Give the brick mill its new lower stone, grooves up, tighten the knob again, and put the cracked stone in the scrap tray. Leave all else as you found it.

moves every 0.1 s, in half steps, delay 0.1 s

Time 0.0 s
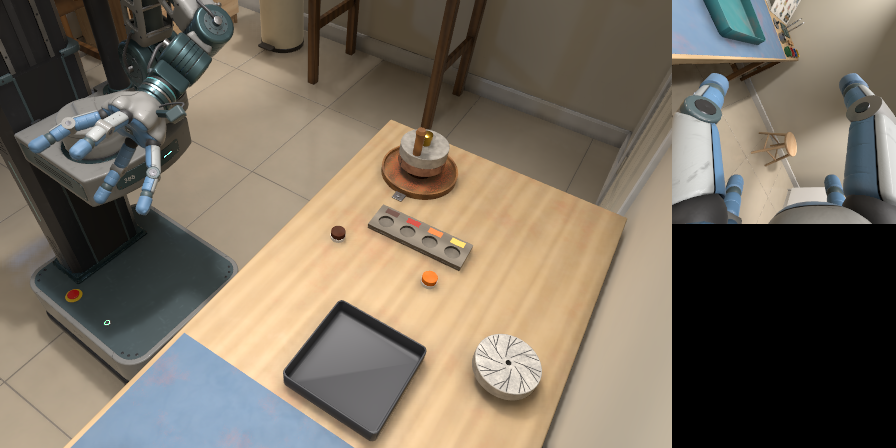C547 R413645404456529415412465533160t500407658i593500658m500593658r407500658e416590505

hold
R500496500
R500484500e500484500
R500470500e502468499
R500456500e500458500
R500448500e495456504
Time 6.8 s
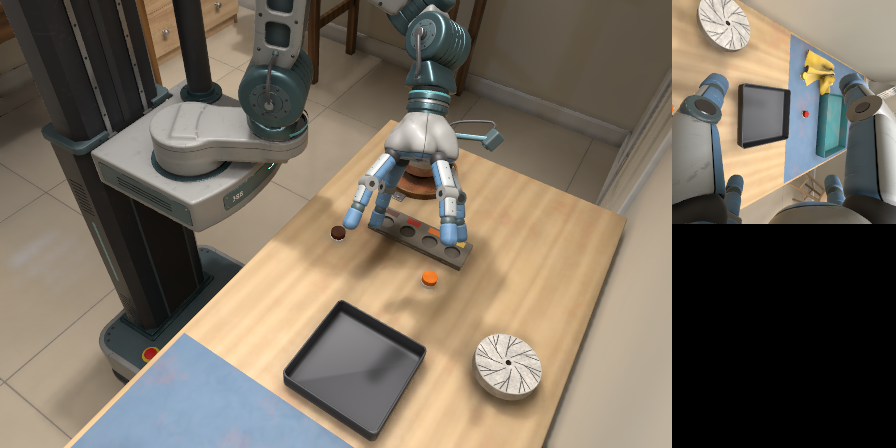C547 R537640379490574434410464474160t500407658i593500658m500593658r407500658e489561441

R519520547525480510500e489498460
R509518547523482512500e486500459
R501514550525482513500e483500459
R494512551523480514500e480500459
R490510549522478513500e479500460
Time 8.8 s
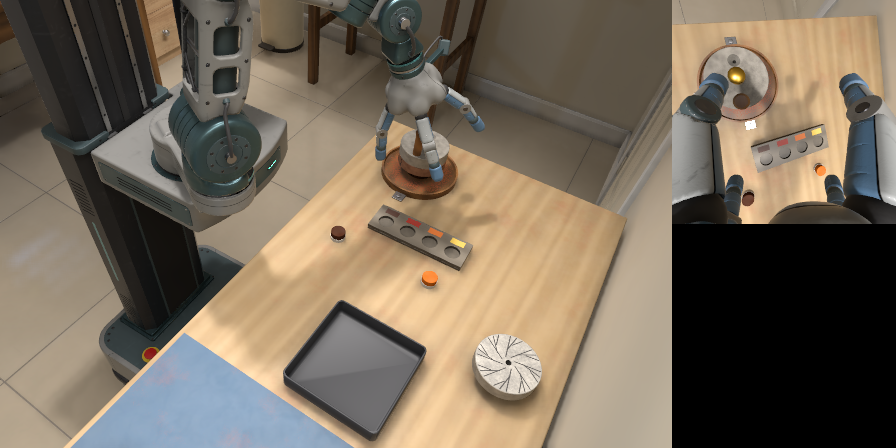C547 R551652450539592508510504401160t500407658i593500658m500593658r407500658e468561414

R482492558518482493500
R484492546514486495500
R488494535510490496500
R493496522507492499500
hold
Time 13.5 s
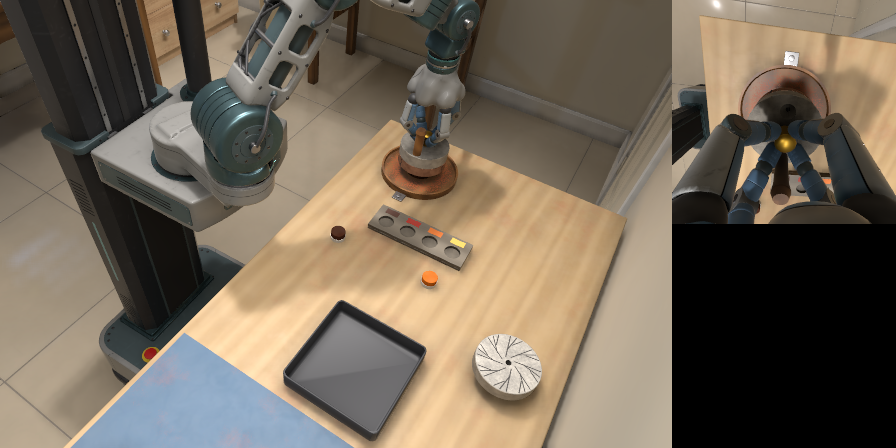C547 R557669471501600500551500414018t500482657i520500657m500520657r483500657e502573436

R500500500500384500500t500532478i453500461m500454462r544500462
R500500500498386501500t500533477i452500458m500452459r545500460
R501498502498386501500
R501498502500386500500
R501498502500386500500
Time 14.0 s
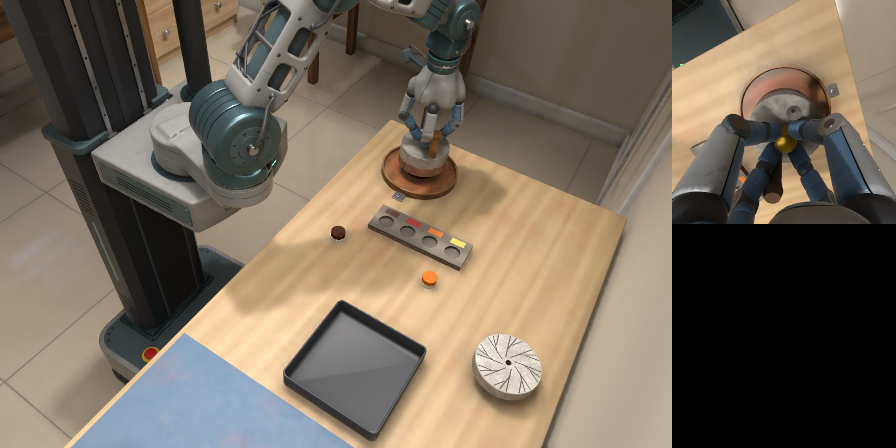C547 R557669470500600501600500499018t500483656i520500657m500519657r483500657e502574435

R500498503498386501500
R500498503498386501500
R498498501500384500500e502508499
R497498503500384500500
R497498503498386501500
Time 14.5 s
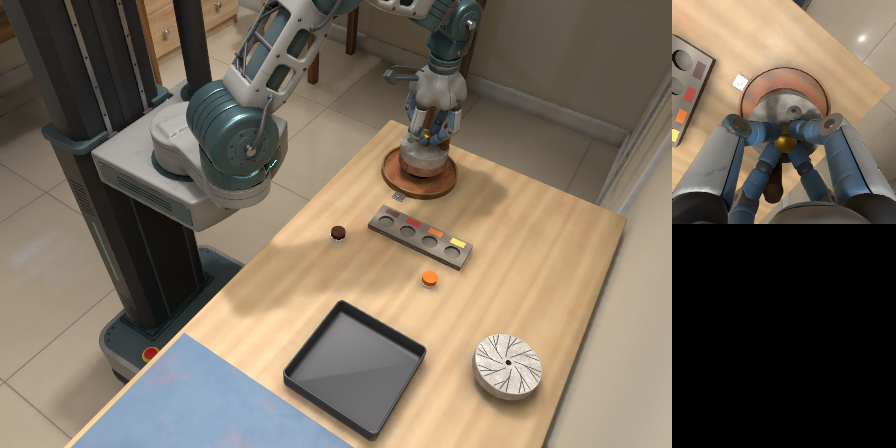C547 R558669470500600501552499585018t500483656i520500657m500520657r483500657e502574435

R497498503498386501500
R496498501499386498500
R494498502499384498500
R494498502497384500500
R496498501498386501500
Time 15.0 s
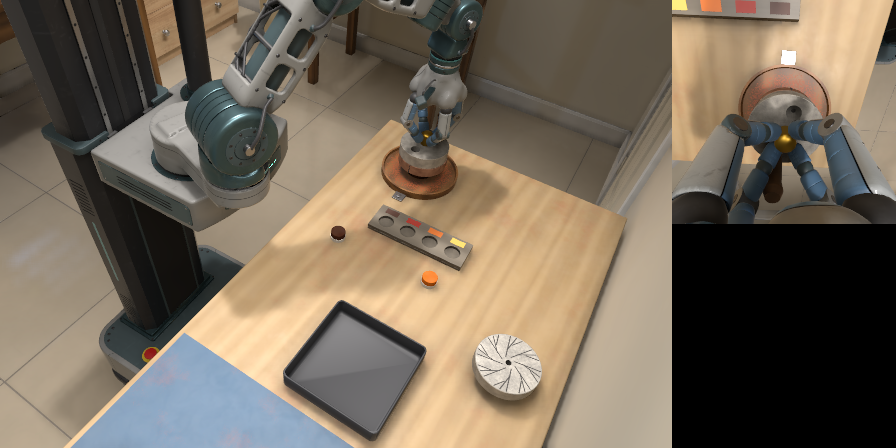C547 R558669471500600500453500588018t500483656i520500657m500519657r483500657e502574436

R494498500500386500500e495504497
R494498500500386500500
R494498500499386498500
R496498498499386498500
R495498497500386500500
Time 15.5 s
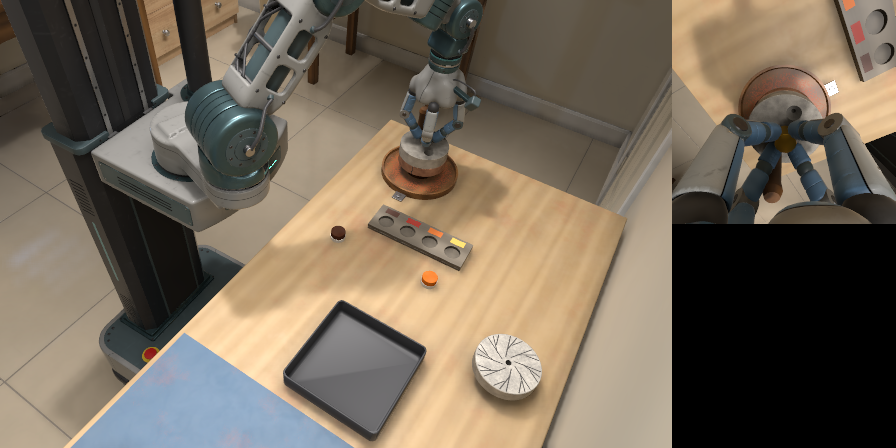C547 R558669471500600500400500505018t500483656i520500657m500519657r483500657e502575436

R495498497500410500500
R497498497500454500500
Rt500532478i452500458m501452459r545500459
hold
hold
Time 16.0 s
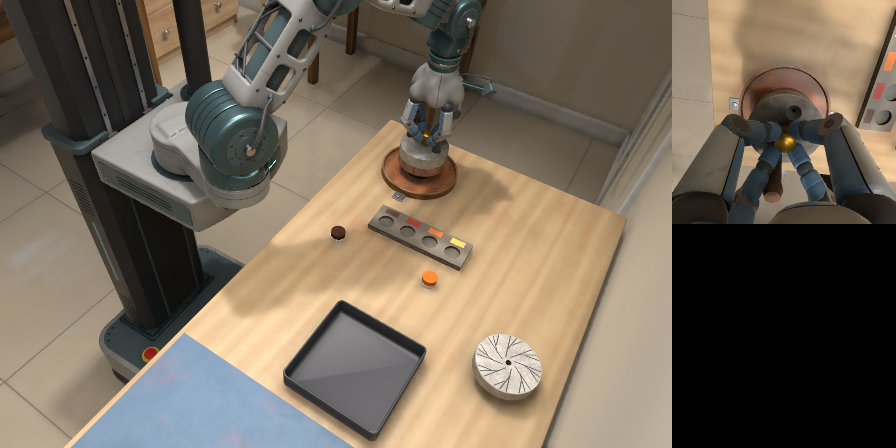C547 R558669471500600500406500465018t500483656i520500657m500519657r483500657e502575436

R497498497500502500500t500518490i472500483m501472483r527500483
R497498497500506500500t500501500i500500499m500501500r500500501
R497500497500508500500t500498500i502500500m500502500r498500500
R497500497500516500500t500496500i504500500m500504500r496500500
R497500497500552500500t500491500i508500500m500509500r490500499
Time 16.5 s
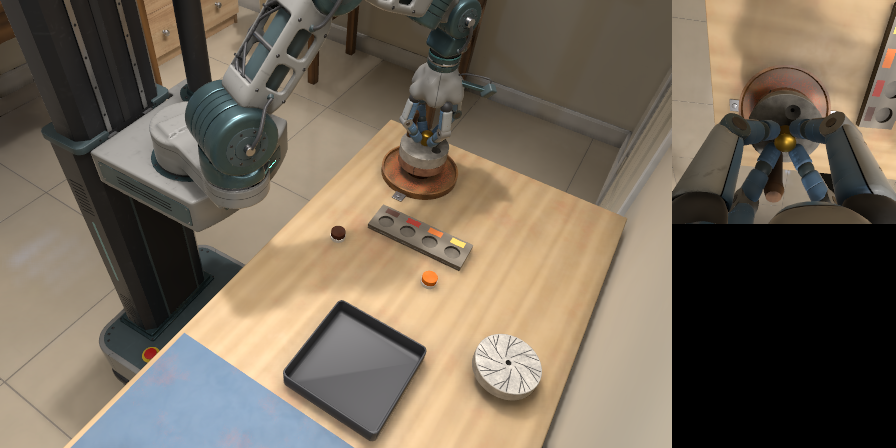C547 R557669471500600500403500475026t500478657i524500657m500523657r479500657e502575436

R497500497500592500500t500490500i509500500m500508500r489500499
R500500500500612500500i505500500m500505500r492500500e497504497
R500500500500614500500t500498500i501500500r497500500
R500500500500614500500
R501500502500614500500
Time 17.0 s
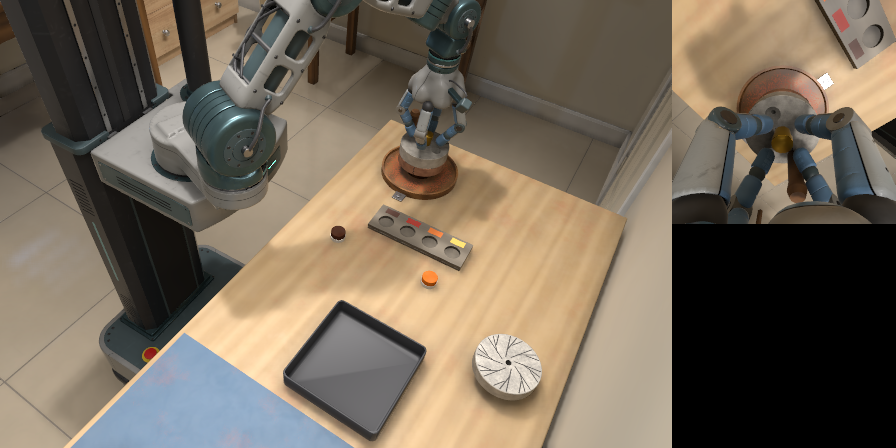C547 R557669470500600500426500568041t500470657i530500658m500530657r470500657e502575435

R501500502500614500500
R501500502500614500500
R501500502500614500500
R503500500500616500500e503506500
R504500499500616500500
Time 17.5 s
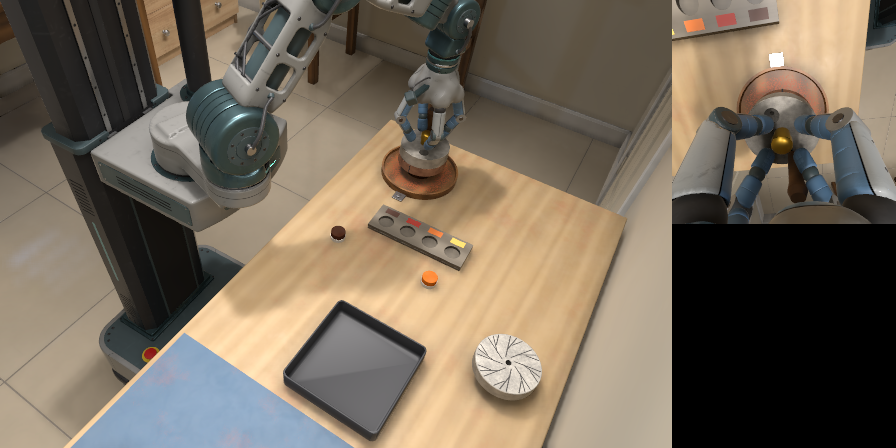C547 R557669471500600500510500599041t500470657i530500658m500530657r470500657e502574436

R503498497500614500500
R503500500500614500500m500499500
R502500499502616499500
R502500496502616499500m500498500
R502500496501616502500
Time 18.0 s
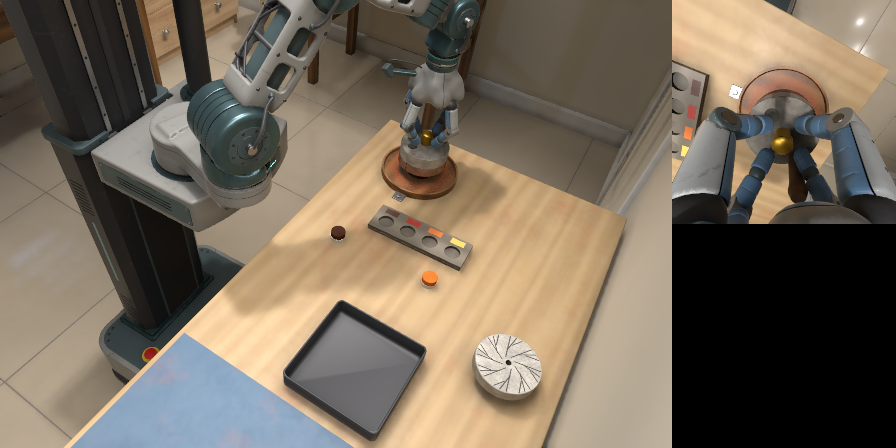C547 R557669471501600500591499542041t500470657i530500658m500531658r470500657e502574436

R500500497501614502500
R500500497500614500500m500498499e497502497
R499500496500616500500
R499500496500616500500m500498499
R499500498500614500500m500498499
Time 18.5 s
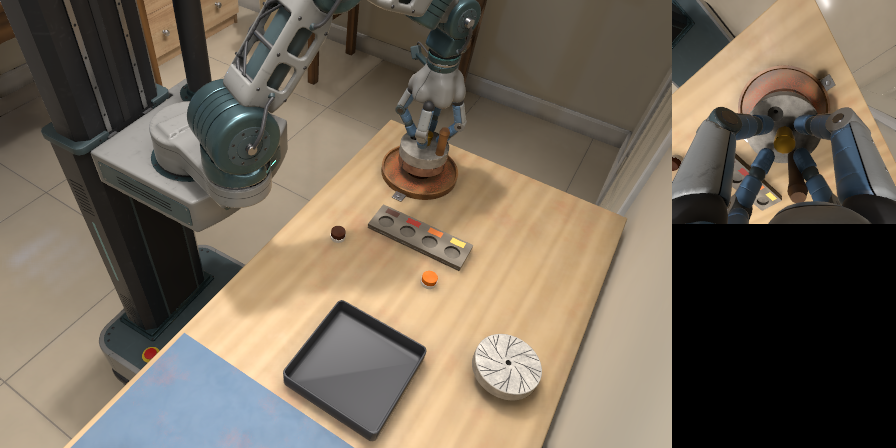C547 R557669471500600500582500442040t500470657i530500658m500530658r470500657e502574436

R499500498500614500500
R497500497502614499500
R499500498502616499500
R497500500500616500500e496502498
R497500500500614500500
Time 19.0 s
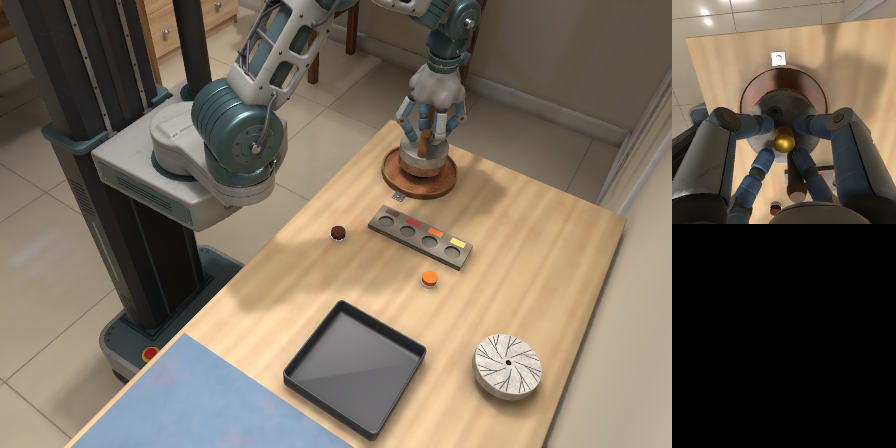C547 R558669471501600500491500400039t500470657i530500658m500529657r470500657e502573436

R497498500500614500500
R497498500500606500500
R498500501500568500500m500501500
R498500501500526500500m500501501
Rm500501501
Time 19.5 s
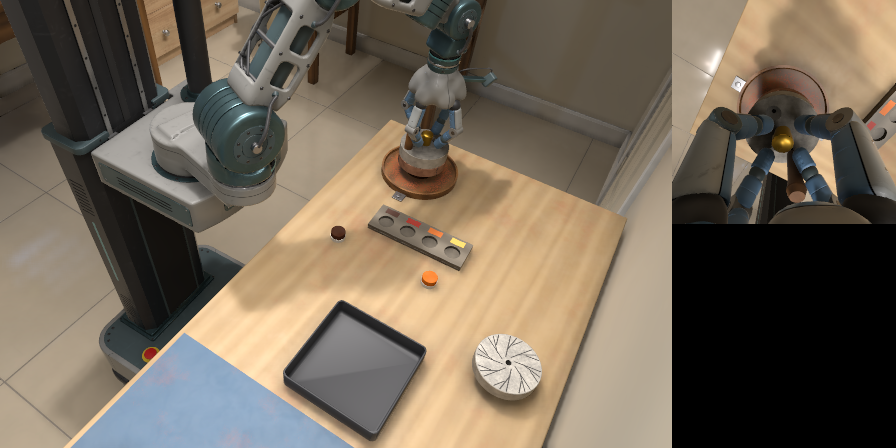C547 R558669470500600500428500431039t500470657i530500658m500529657r470500657e502573436

Rm500501501
hold
Rt500504500i495500500m500495500r504500500
hold
Rt500504501i495500500m500494500
Rt500504500i495500500m500494499r504500500
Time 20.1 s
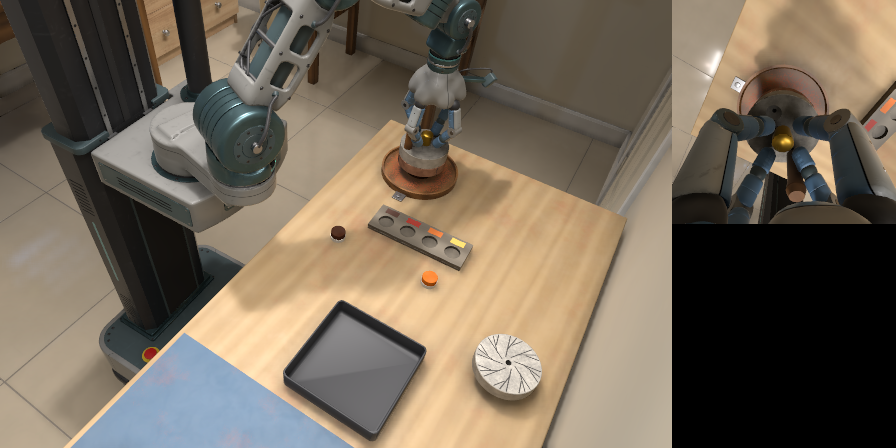C547 R557669470500600500428500430034t500474657i526500658m500527658r473500657e502573436

Rt500505500i495500500m500493499r504500500
Rt500506500i495500500m500493500r504500501
Rt500503500i495500500m500494500r504500501
Rt500499499i499500499m500493499r504500500
Rm500492499r506500500
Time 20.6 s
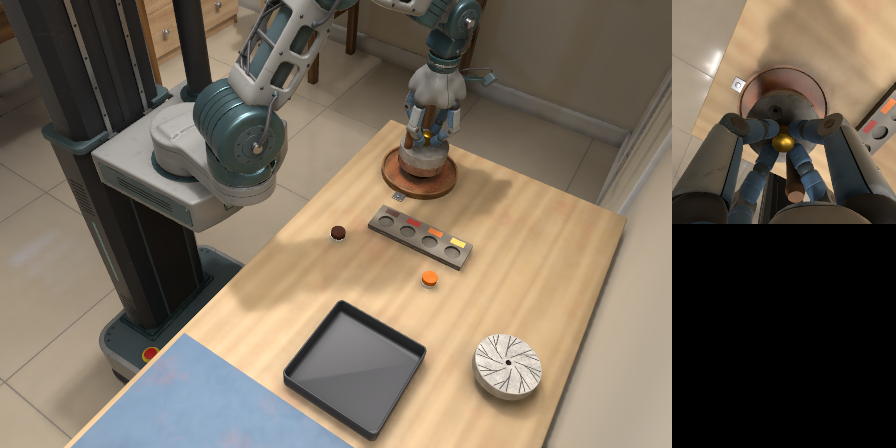C547 R557669470500600500428500430023t500478658i520500658m500520659r478500658e502573436

Rt500508496i489500495m500489494r510500495
Rt500522489i469500482m500469480r530500482
Rt500533480i455500465m500455462r544500464
R498498501500476500500t500533479i454500462m500453460r546500462
R498498501500432500500i454500461r545500461
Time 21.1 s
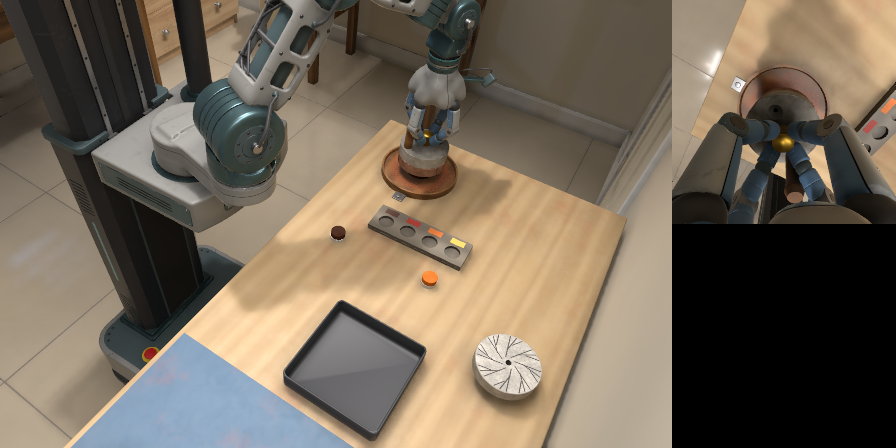C547 R557669470500600500433500426018t500480656i518500657m500517658r481500657e502573436

R498498501500398500500t500534477i452500459m500452457r547500459
R498498501500384500500
R498498501500382500500
R498498501500384500500
R498498501500384500500e500508497
